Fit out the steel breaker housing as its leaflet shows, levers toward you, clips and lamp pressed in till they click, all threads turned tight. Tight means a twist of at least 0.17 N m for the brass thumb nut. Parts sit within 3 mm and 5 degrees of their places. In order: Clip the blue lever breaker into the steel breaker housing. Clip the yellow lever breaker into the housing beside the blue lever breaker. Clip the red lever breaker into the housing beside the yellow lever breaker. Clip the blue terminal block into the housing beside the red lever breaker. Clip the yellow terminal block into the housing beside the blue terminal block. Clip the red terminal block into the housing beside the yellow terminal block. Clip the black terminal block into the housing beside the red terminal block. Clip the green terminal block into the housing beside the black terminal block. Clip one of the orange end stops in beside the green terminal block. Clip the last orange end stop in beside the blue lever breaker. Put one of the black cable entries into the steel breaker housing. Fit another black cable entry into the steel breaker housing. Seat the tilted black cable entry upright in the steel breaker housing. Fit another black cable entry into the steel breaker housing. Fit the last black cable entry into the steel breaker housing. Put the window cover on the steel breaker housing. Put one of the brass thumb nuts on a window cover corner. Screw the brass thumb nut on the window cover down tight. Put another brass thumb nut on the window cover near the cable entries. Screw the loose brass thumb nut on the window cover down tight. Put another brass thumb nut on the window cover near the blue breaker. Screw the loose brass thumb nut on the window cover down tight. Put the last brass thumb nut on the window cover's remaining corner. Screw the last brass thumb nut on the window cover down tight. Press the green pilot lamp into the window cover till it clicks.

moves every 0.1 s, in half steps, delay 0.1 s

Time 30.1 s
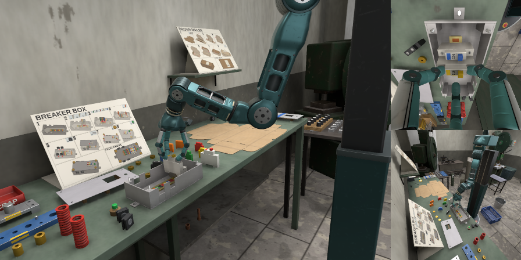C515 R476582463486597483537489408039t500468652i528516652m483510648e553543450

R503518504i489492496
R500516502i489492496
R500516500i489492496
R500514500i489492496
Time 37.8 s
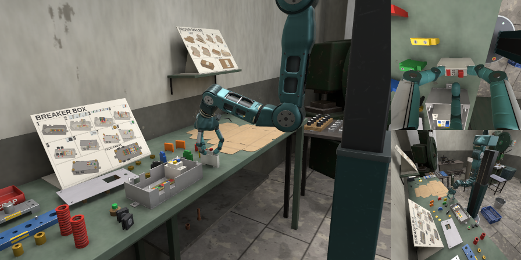C515 R510589495500600500541500409039t500468652i528516652m484509648e574546448

hold
R500498500
R500490500
R500480500
R500472500
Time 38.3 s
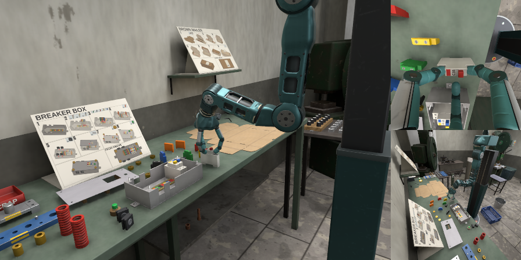C515 R510588495500600500541500409038t500468652i528516652m484509648e573546449

R500468500
R500472500
R500478500
R500486500
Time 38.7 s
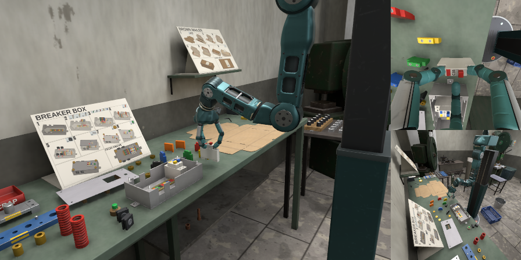C515 R510582495499600500541500409038t500468652i528516652m484509648e572546449

hold
hold
hold
R496480499
R489462496
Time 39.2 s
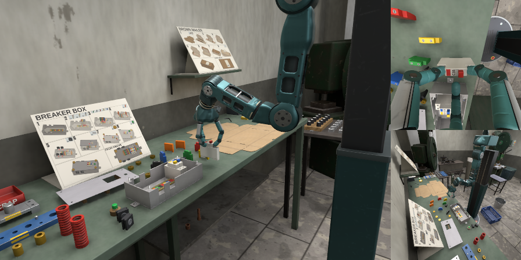C515 R510581495500600500541500409038t500468652i528516652m484509648e571546450

R472450481
R453450460498500498500
R433456438496502499500
R419466422496502501500
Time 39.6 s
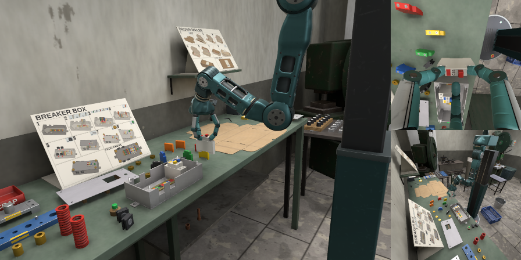C515 R502571489500600499541499409038t500468652i528516652m484509648e561545452

R416464415498502502500
R420460414500502502500
R425466417502504502500
R432480424502504500500
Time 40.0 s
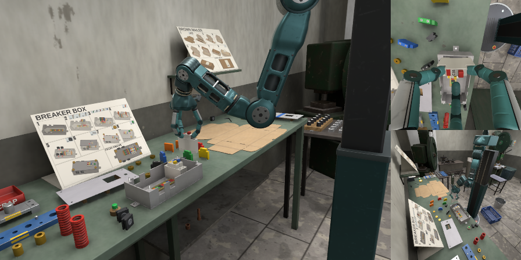C515 R485563472499600499540500408038t500468652i528516652m484509648e546541449

R441498438502504500500
R454512454
R470520469500502498500
R480520481
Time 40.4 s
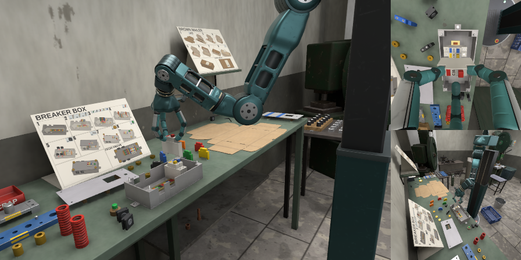C515 R474564459499600501537501407038t500468652i528516652m484509648e538538445

R491512494
hold
hold
hold
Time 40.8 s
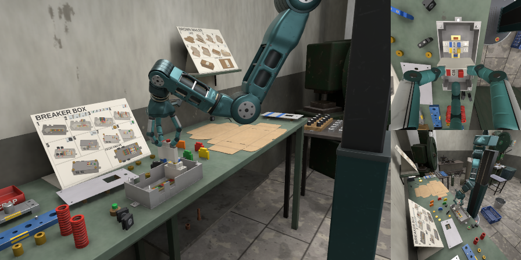C515 R472566458500600500537500407038t500468652i528516652m484509648e537537445

hold
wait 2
R500514500500502500500
R500530502502504498500
R500546502
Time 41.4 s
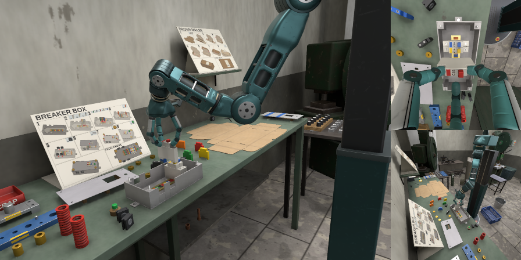C515 R472568458500600500536500407038t500468652i528516652m484509648e538538445

R500552502504502497500
R500552502
R502548502
R503538504
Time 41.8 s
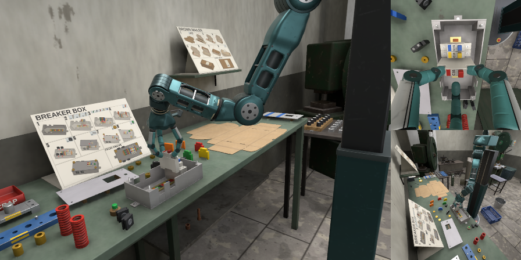C515 R472579459502600502535501406038t500468652i528516652m484509648e541539445

R503528504
R503522504
R503518504
R502516502
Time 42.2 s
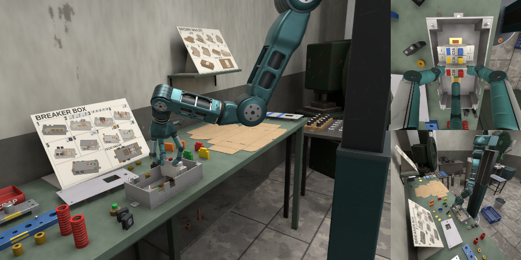C515 R472585459502600502535501406038t500468652i528516652m484509648e542540445

R500516502
R500514500
R500510500
R500510500
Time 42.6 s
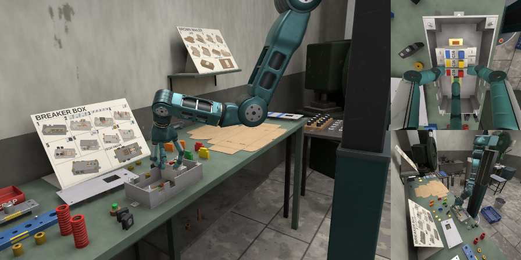C515 R473588459502600502535501406038t500469652i528516652m484509648e543540445

R500512500
hold
hold
hold
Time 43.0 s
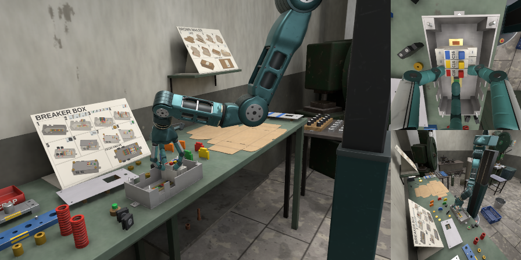C515 R473588459502600503535502406038t500469652i528516651m484509648e543540445

R502514500
R502516500
R502520500
R502522498
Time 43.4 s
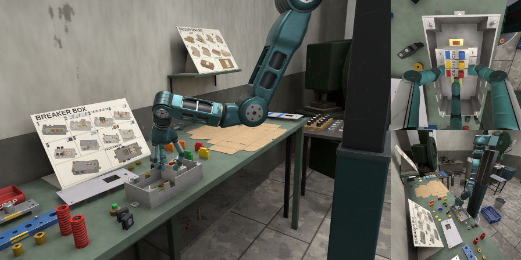C515 R473589460501600503535502406038t500469651i528516651m484509648e543540445

R502524498
R502526500
R502524500
hold
